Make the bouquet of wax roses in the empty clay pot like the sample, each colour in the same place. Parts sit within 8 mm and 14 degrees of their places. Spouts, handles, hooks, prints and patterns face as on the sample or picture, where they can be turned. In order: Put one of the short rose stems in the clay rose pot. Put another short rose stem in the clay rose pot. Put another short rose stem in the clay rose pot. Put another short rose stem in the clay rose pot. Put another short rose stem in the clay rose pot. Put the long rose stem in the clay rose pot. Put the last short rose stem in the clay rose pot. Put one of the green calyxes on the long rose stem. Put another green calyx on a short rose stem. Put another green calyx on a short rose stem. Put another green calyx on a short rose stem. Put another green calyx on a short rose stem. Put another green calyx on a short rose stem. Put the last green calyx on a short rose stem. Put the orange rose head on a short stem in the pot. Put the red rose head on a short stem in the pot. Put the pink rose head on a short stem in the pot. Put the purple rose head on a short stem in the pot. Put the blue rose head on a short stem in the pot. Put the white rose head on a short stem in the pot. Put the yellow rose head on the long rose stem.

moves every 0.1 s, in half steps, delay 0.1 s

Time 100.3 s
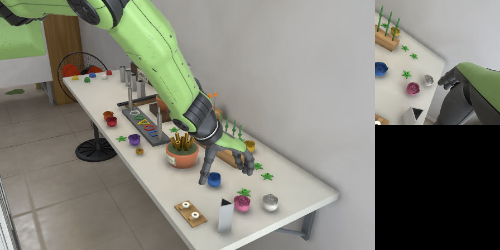C527 R523616415500600500587500549096t515488623i521606624m504606625r487607622e470510373

hold
Rm500498500
Ri498500500m500481499r500489501
Ri496500500m500456485r500458494
Ri495500500m502444462r502436467
Rm502457456r503448447
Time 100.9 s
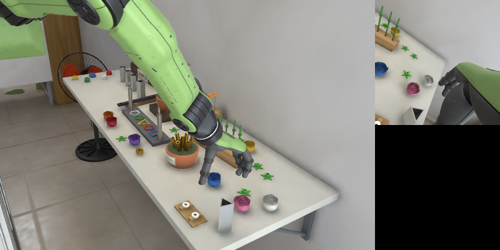C527 R523616415500600500587500549087t515488623i518605624m504574618r487579621e470510373

Ri498500500m502481468r502476456
Rm501495486r501496478
Rm500499493r500499493
Rt500501500i499499500m500500495r500500495
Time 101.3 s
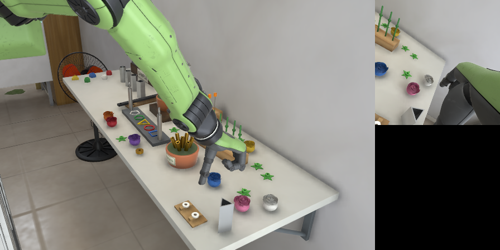C527 R523616415500600500587500549072t515488623i516605624m506543578r490540570e470510373

R508496494499502496500t500509501i499491501
R520488487500504490500t500512501i500489501
R536476477504506479500t500515501i500485501
R548464470508508468500t500513500i500487500
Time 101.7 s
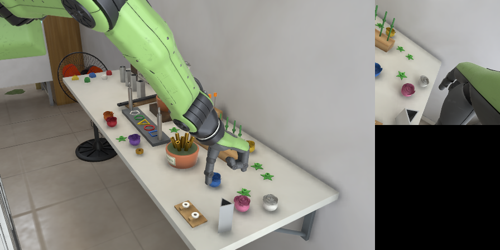C527 R526614414505600500588495547057t515497624i515595625m506544574r490540567e469510371

R547462479515508463500t500513500i500487500
R541468501518506461500t500514500i500488500
R538474529519506460500t500513500i500488500
R535480554518506461500t500511500i500488500
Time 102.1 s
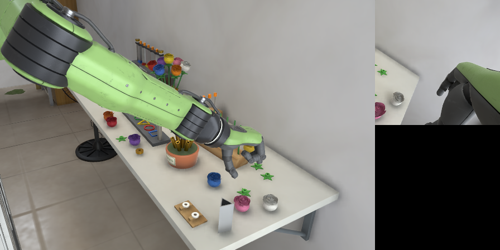C527 R537607411532594510585467540033t515514624i515579625m506544574r490540567e453527360

R534486573514508466500t500509500i500488500
R538490582509512470500t500508500i500490500
R540496588506516478500t500509500i500495500
R542502589501520489500t500500499
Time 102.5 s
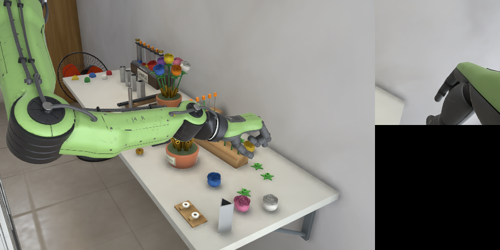C527 R546603429555582514577443528013t515526624i515565625m506544574r490540567e441569372

R539510592497522502500t500508498i501490497m500500499r500500498
R533518591494520515500t500502500i500498500m501500500r500500499
R523524591494514525500t501509499i501492498m500500499r500500499
R512528590493510531500t502517495i503485495m500500497r500500497
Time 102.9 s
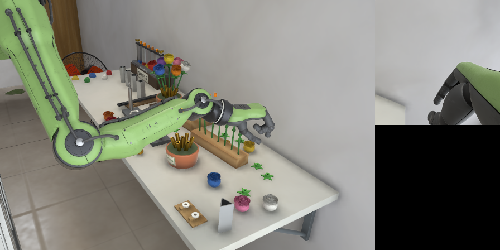C527 R552606446551586505584449519006t515531624i516561624m507544574r490540565e445586395

R503526589493504533500t500498501i500502501m500500501r500500501
R498522588495498532500t499494502
R494516591496494531500i498511503m500500502
R490510591498492530500
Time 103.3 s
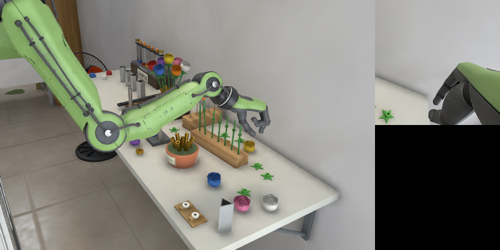C527 R552612465529596500594471520005t515532624i516561625m507543574r490540566e452591421

R487502594497490528500i499502500
R486498592498488527500
R486494587499486521500
R489490580501486517500
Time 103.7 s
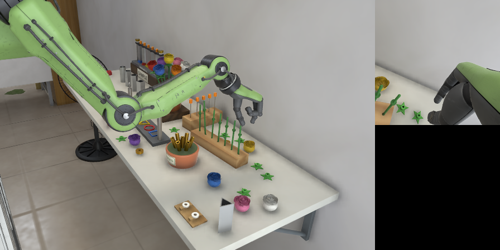C527 R548612487508600500595493529008t515530625i515563625m506544574r490540566e460586445

R490488566500490513500
R493490546500492510500
R495496526
R497498512501498502500
